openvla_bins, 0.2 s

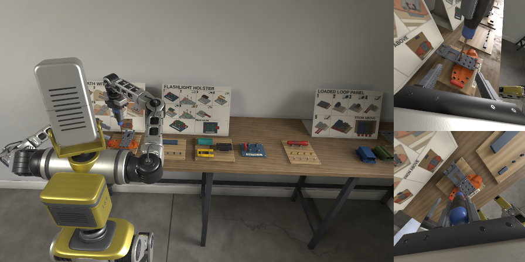R -418 -77 1295, -3 79 61, 86 33 -39, 29. L -492 9 1336, 77 36 53, 25 59 -77, 80. Base. Camera 916, 4 -80 -60

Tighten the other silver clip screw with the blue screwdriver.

128 127 129 124 196 180 47 128 128 128 128 128 128 185 128 128 128
